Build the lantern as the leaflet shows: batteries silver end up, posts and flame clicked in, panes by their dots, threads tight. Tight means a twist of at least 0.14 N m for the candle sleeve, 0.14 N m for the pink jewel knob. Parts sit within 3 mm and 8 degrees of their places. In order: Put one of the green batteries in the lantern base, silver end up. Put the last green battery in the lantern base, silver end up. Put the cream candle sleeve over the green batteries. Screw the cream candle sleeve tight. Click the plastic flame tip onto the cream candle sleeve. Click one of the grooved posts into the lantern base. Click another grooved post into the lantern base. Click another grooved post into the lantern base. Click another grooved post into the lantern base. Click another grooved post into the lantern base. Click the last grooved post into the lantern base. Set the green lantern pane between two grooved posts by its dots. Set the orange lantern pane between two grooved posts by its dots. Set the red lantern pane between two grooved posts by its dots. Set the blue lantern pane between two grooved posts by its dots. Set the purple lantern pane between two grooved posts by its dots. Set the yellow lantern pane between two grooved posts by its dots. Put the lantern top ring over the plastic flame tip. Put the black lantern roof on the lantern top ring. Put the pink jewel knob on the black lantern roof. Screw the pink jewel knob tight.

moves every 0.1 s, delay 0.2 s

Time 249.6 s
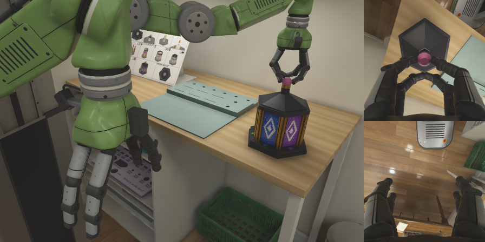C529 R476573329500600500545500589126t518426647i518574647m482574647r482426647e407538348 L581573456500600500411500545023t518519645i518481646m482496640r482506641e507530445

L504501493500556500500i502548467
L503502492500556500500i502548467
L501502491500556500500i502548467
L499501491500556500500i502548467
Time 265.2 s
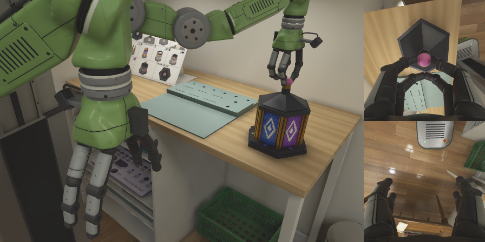C529 R476573329500600500545500589126t518426647i518574647m482574647r482426647e407538348 L576574455500600500423500437023t518518646i518480646m482496640r482505641e503535444

L501501502500517500500
L503501503500535500500
L505501503500547501500
L507501502500554501500
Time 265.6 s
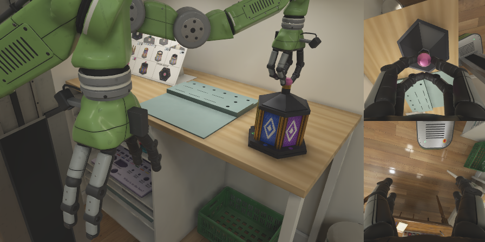C529 R476573329500600500545500589126t518426647i518574647m482574647r482426647e407538348 L577574456501600500410500457023t518518646i518480646m482496640r482505641e504534444

L508501501500558500500
L507501499500559500500
L507501497501558500500e504486498
L507501495501558500500
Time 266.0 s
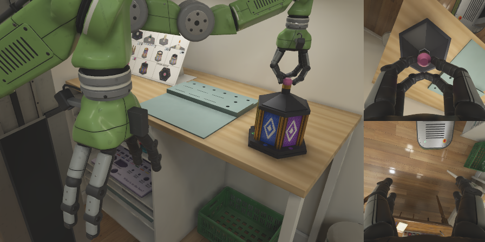C529 R476573329500600500545500589126t518426647i518574647m482574647r482426647e407538348 L580574456500600500407500538023t518518646i518480646m482496640r482505641e506530445

L505501494500558500500
L504501493500558500500
L502501492500558500500
L500501492500559500500
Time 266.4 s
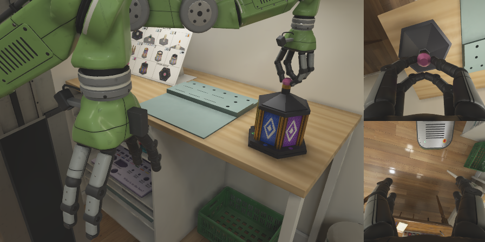C529 R476573329500600500545500589126t518426647i518574647m482574647r482426647e407538348 L583574454500600500468500595023t518518646i518480646m482496640r482505641e508524444

L498501491500558500500e497490496
L497501492500558499500e495490496
L495501493500558499500
L493501494500558500500
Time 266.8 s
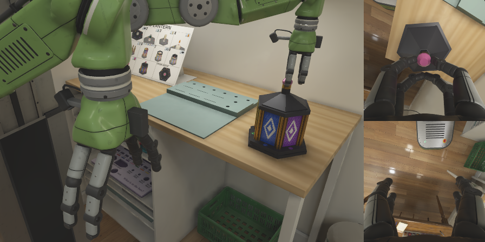C529 R476573329500600500545500589126t518426647i518574647m482574647r482426647e407538348 L583574450500600500560500580023t518518646i518479646m482496640r482505641e507520442

L492501495500558500500e493501497
L491501496500558500500e492502498
L490501498500559500500e491504498
L490501500500558500500e491501499
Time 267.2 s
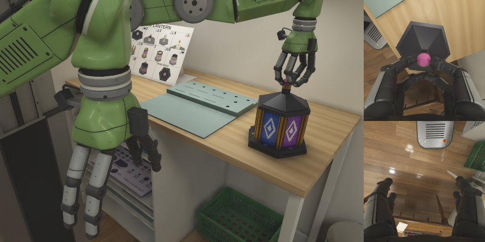C529 R476573329500600500545500589126t518426647i518574647m482574647r482426647e407538348 L580574448500600500598500517023t518518646i518479646m482496640r482505641e504519441

L490501502500558500500e492501500
L491501504500558500500e493501501
L492501506500558500500e494502502
L493501507500557501500e496503503
